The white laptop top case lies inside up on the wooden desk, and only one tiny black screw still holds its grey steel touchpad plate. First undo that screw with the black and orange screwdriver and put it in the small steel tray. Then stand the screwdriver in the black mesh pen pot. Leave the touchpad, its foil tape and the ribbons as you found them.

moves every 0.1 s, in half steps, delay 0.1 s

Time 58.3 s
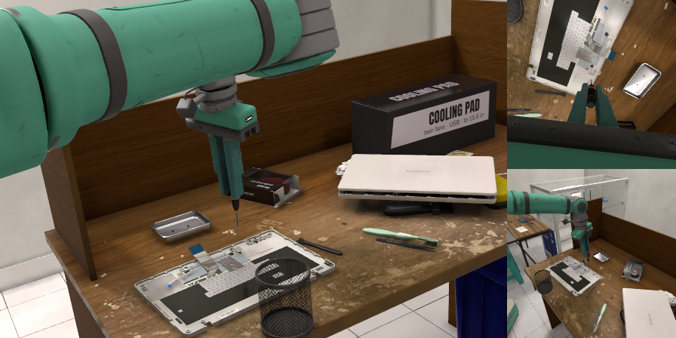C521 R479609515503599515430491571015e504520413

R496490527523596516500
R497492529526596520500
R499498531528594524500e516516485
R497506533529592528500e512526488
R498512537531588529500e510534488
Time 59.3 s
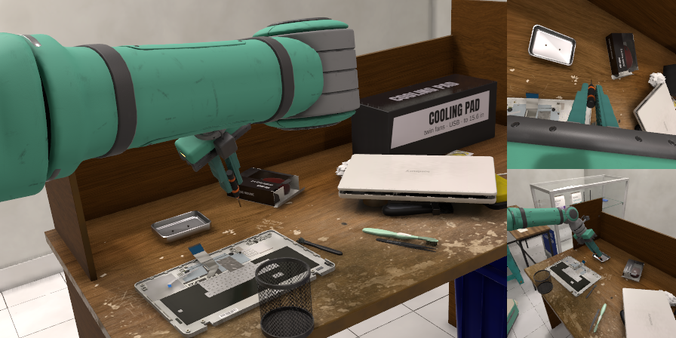C521 R478613533512583555583462540015e509533408

R499530545539570548500
R502538546538562544500
R499546545530548533500
R500548538522532523500
R499540520512516512500
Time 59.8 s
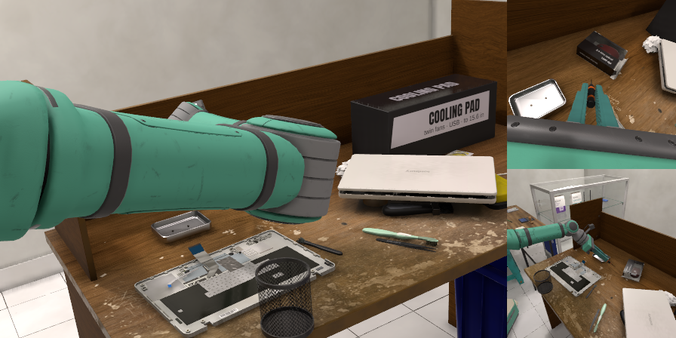C521 R478622544517570570598493483015e502558406

R498532500505506505500
R498528486
R495530483500500500509
R495530483
R496528487
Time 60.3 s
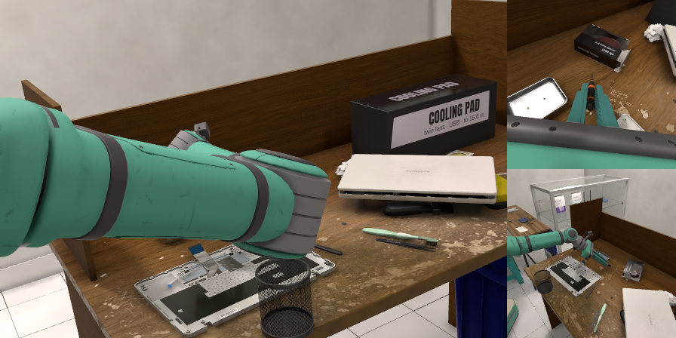C521 R477631544518567572597500476016e498567404

R496526488
R499524492
R499518494
R499514496
hold
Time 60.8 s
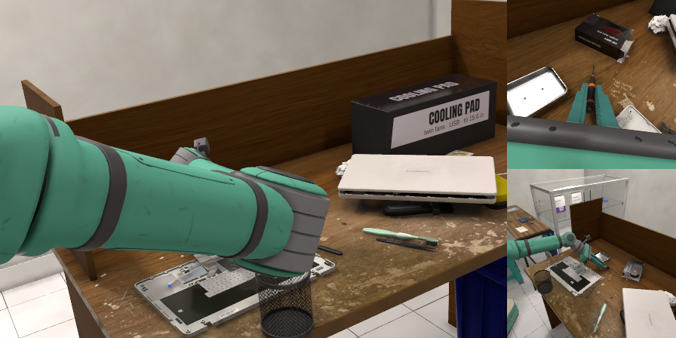C521 R477637542518567572597500476016e498571401

hold
R500500500
hold
R500500500500500500514
hold
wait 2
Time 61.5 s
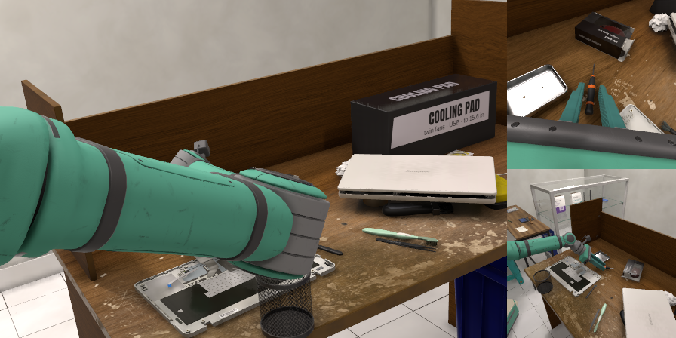C521 R477638542518567572597500476029e498571401

hold
R500488500
R500474500
R502462489498488500500
R504458475498472498500
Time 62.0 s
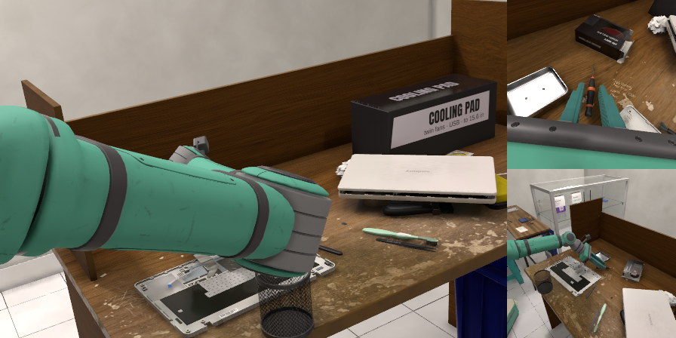C521 R477635541518567572597500476029e498570401

R506460461498454498500e578442456
R500472451496440499484
R503482455496444501500
R499492468496452501500
R498498476496458501500
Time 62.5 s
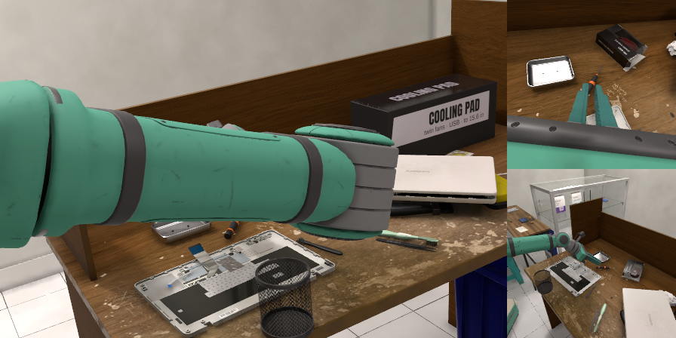C521 R477627533493568573599498511013e516555392

R502498477496462501500
R502498477496462501500
R501500480498462500500
R496500478498462500500e489556486
R500510464498456498500e486562486
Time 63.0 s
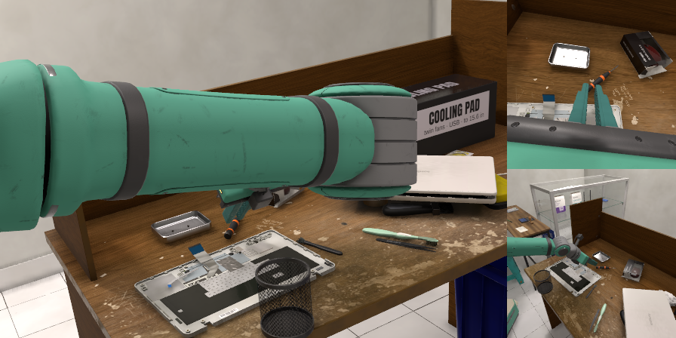C521 R477627526466570562587499549013e520548390

R507520444496446499500
R509532444498450500500
R505542457500464500500
R502536473500482498500
R500514490498494498500
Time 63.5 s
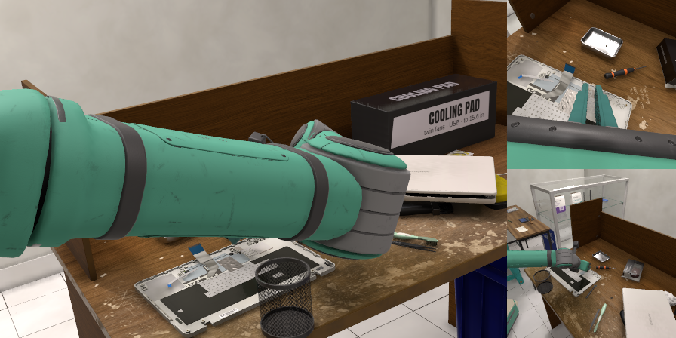C521 R479633514444571543560500580013e515560389

hold
hold
R500504500500500500500
R498508500
R498510500
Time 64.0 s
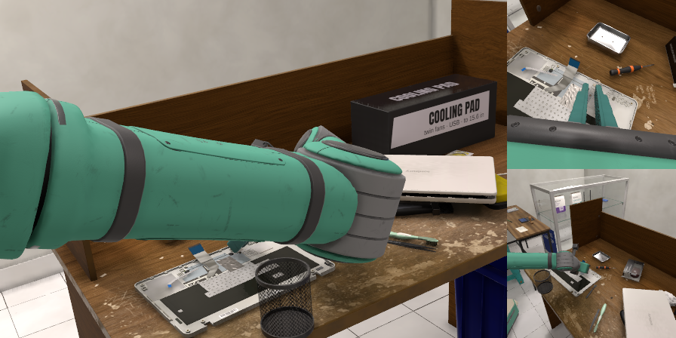C521 R479635512444572540558500581013e515561389

R498508502
R500506502
R500504500
hold
R500500500500500500497
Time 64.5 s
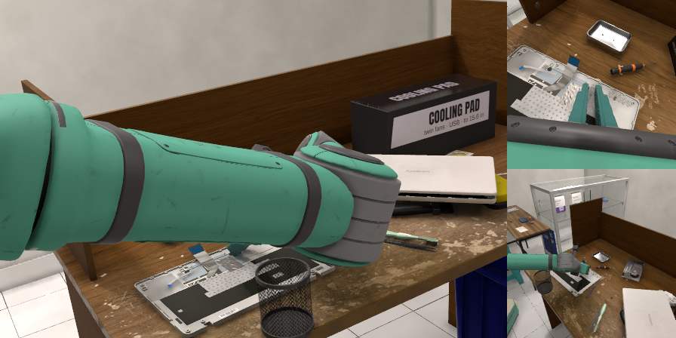C521 R478637512443572540558500581013e514562390

hold
R500500500500500500497
hold
R500500500500500500497
hold
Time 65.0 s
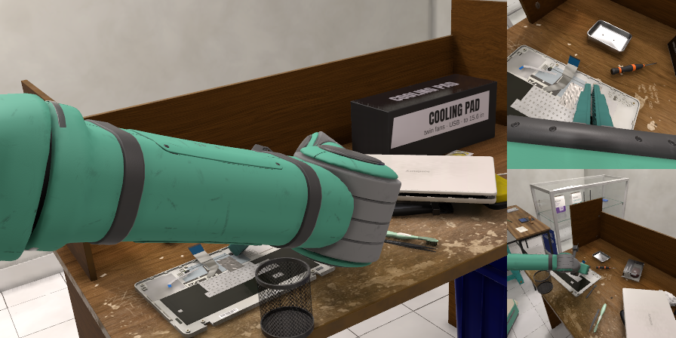C521 R478637512443572540558500581005e514562390

hold
R500498500
R500496500
R500492500500500500507
R500490500
hold
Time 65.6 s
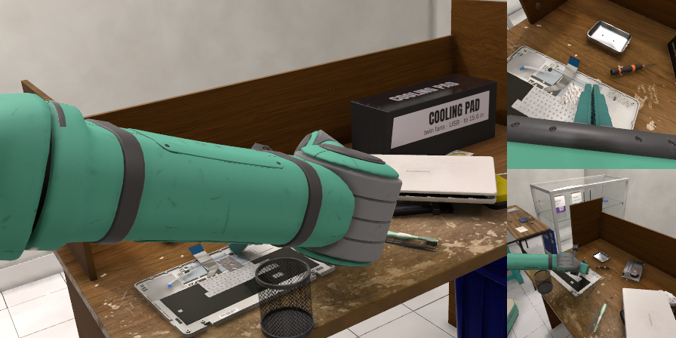C521 R478636512443572540558500581003e514562390

hold
hold
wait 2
R500492500
R496484503
R483468517500506500500
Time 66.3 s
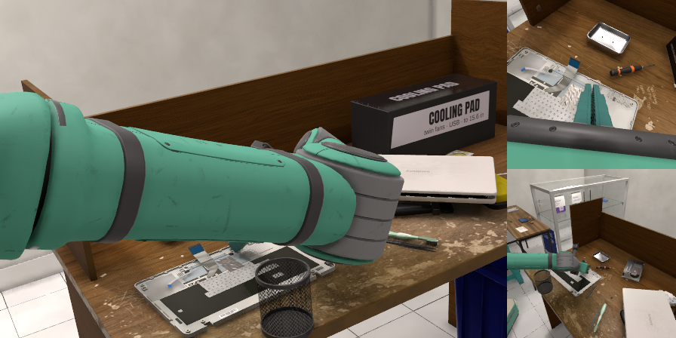C521 R478635512443572540558500581004e515561389

R466456536500512500500
R452454553500520500500
R442464565500526500500
R437480569502532500500
R437498571502536500500
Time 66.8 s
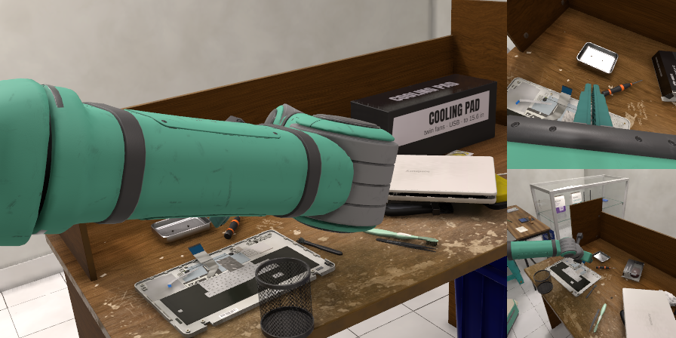C521 R468625523449572547569501573004e514554395

R440514567502532500500
R443524560500526500500
R454532550500518500500
R462534541500512500500
R480522524
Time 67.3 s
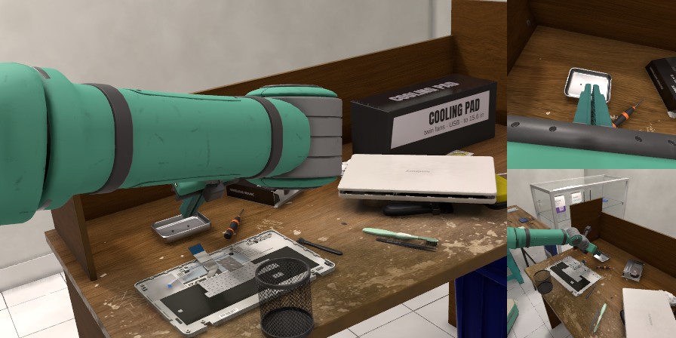C521 R453629540463572559585501553004e503550408

hold
R502500500
hold
hold
hold
R498512498
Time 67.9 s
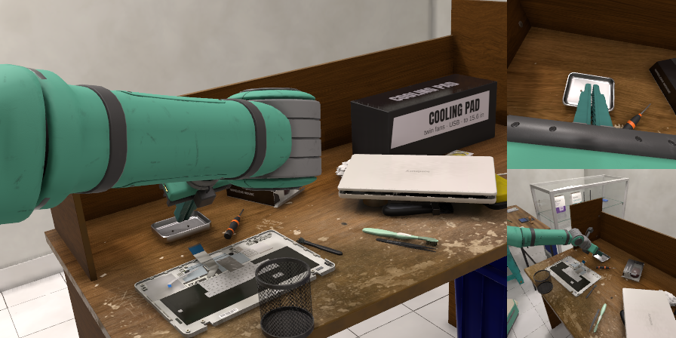C521 R450632543465572560586500551004e499551411

R493522497
R496522499
R500516500
R500512500
R498506500
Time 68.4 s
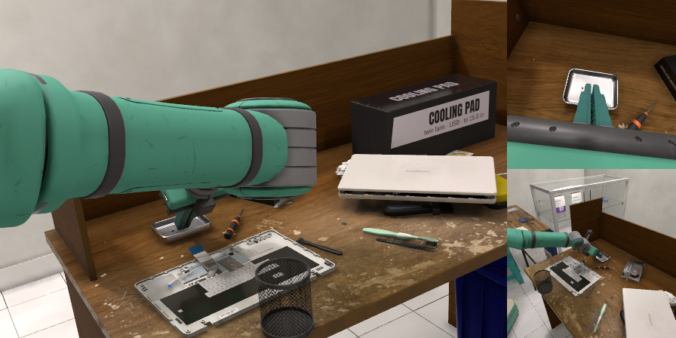C521 R450637542464572560586501551004e498554411

hold
R500500500
hold
R500500500500500500510
R500500500500500500509
hold
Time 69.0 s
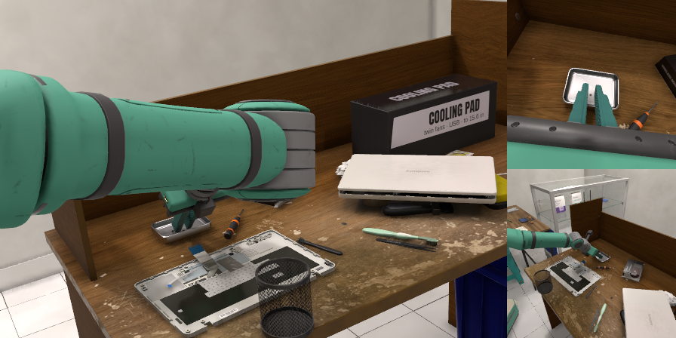C521 R449637542465572560586500551013e498554411

hold
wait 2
R500486500
R504472499500504500500
R522460498502516500500
R538460496502528500500e535448490
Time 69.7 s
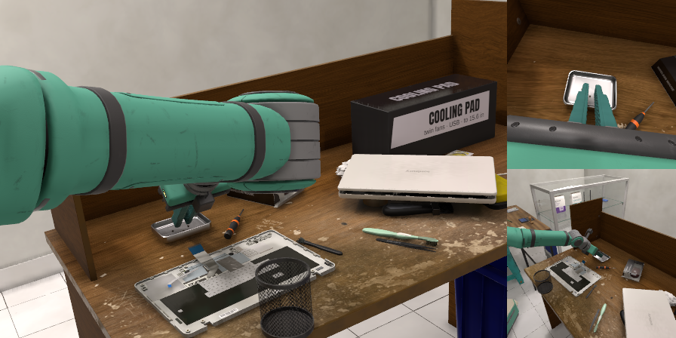C521 R450633542466572561588500548013e499552411

R545472492500536500500e530474483
R541486493498540500500e519510479
R544492495500542500518
R548498496502550500500
R556504495502562500500
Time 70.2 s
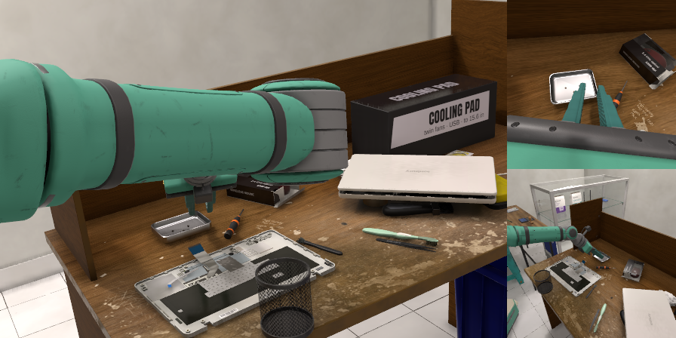C521 R462628541490572569599500515031e506548407

R561516492502558500500
R565530489502546500500
R549526490502528500500
R519512495
hold
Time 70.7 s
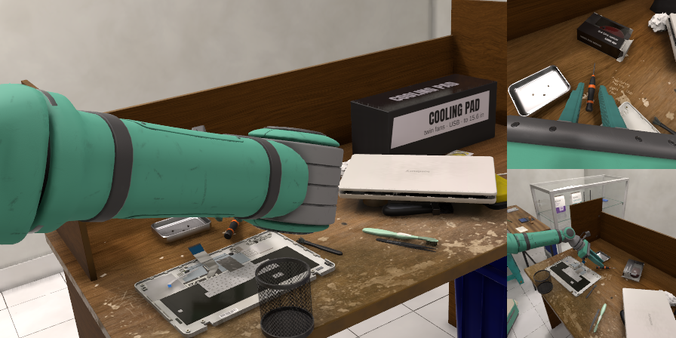C521 R476632538516571569597500477031e503560403

hold
R497510496
R497520492
R497524492
R499520496e496504501
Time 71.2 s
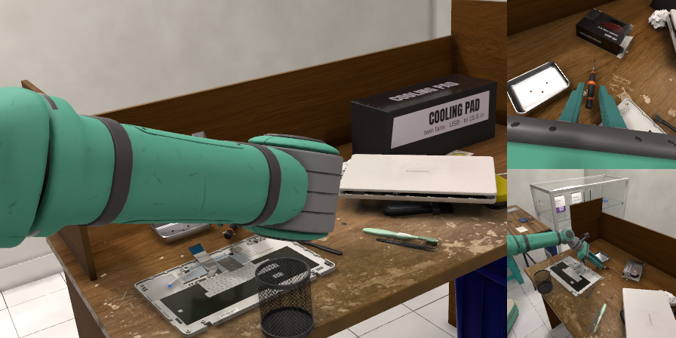C521 R476635537517571569597500476031e503562403

R500514500
R500508500500500500493
hold
R500502500500500500493
hold
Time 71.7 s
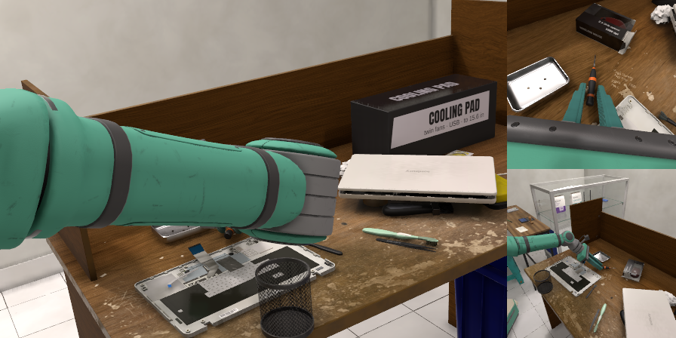C521 R476638537517571569597500476017e502563403

R500500500500500500494
R500498500
hold
hold
R500500500500500500494
R500500500500500500504
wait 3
R507456468490500502500
R513414433481500505500
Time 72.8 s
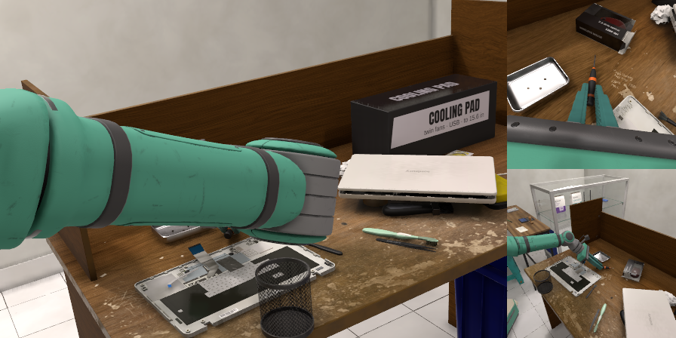C521 R476638537517571569597500476015e502563403

R519400410471500507500
R520410399463500508500
R523412393459500511500e553404477
R522414391457500511500e545408476
R525420386453500512500
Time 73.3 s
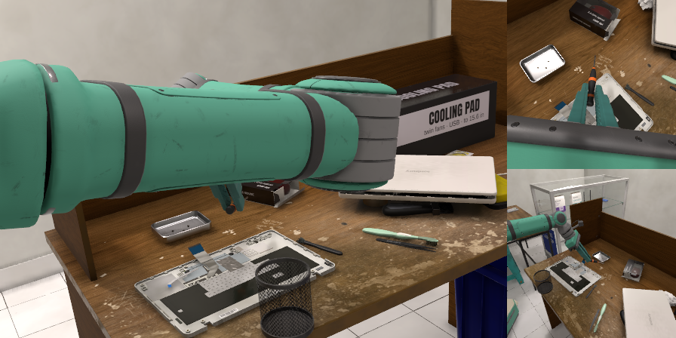C521 R480615514512586549597500475015e518543395

R527426382451500512500
R530430375449500513500
R531436371449500513500
R532442367447500513500
R534452364449500513500
